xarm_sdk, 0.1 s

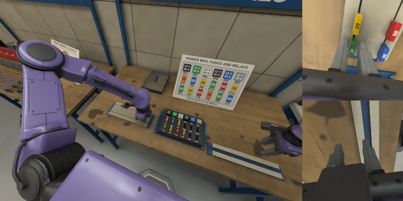R 443 -387 115, 0 0 -100, -100 -4 0, 38. L 398 191 42, 0 0 -100, 100 4 0, 22. Base. Head 22 51. Camera 121 29 623, 58 24 -78, 38 -92 0
right.set_servo_cartesian([443.1, -387.4, 115.3, 180.0, -0.1, -87.5])
right.set_gripper_position(342)
left.set_servo_cartesian([398.2, 191.4, 41.9, -179.9, 0.0, 92.6])
left.set_gripper_position(196)
base.move(0.0, 0.0, 0.0)
head.move(22.5, 50.9)

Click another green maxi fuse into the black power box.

right.set_servo_cartesian([442.8, -387.5, 115.4, 180.0, -0.1, -87.4])
left.set_servo_cartesian([397.5, 191.1, 41.9, -179.9, 0.0, 92.3])
left.set_gripper_position(0)
